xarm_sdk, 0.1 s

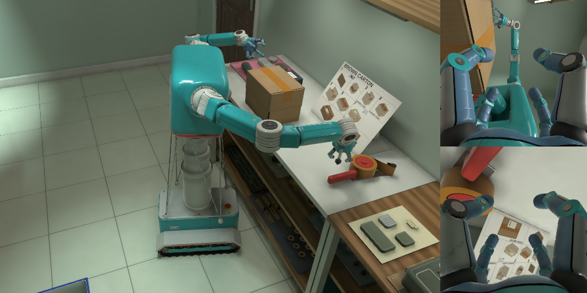R 587 -416 124, 25 45 -86, -33 87 36, 67, tips 0 -40 123, 40 0 123, 0 40 123, -40 0 123. L 345 291 256, 32 -95 5, 66 26 71, 66, tips 0 40 123, 40 0 123, 0 -39 123, -39 0 123. Base. Camera -42 -1612 1112, 8 78 -61, 100 -9 2
right.set_servo_cartesian([586.9, -415.5, 124.0, 157.5, 21.7, -168.0])
right.set_gripper_position(449)
right.move_thumb(0.0, -40.2, 123.2)
right.move_index(40.0, 0.0, 123.1)
right.move_middle(0.0, 39.8, 123.1)
right.move_ring(-39.6, 0.0, 123.0)
left.set_servo_cartesian([344.7, 291.4, 256.5, 86.1, 45.0, 15.8])
left.set_gripper_position(442)
left.move_thumb(0.0, 40.0, 123.3)
left.move_index(39.8, 0.0, 123.0)
left.move_middle(0.0, -39.0, 122.8)
left.move_ring(-39.4, 0.0, 123.4)
base.move(0.0, 0.0, 0.0)

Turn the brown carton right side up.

right.set_servo_cartesian([574.1, -388.4, 125.0, 155.6, 26.5, -154.7])
right.set_gripper_position(452)
right.move_thumb(0.0, -40.1, 123.2)
right.move_index(39.9, 0.0, 123.1)
right.move_middle(0.0, 40.4, 123.6)
right.move_ring(-39.9, 0.0, 123.0)
left.set_servo_cartesian([344.2, 290.9, 244.2, 86.1, 44.9, 15.9])
left.set_gripper_position(447)
left.move_thumb(0.0, 40.9, 123.0)
left.move_index(40.0, 0.0, 122.6)
left.move_middle(0.0, -39.3, 122.8)
left.move_ring(-40.2, 0.0, 122.6)
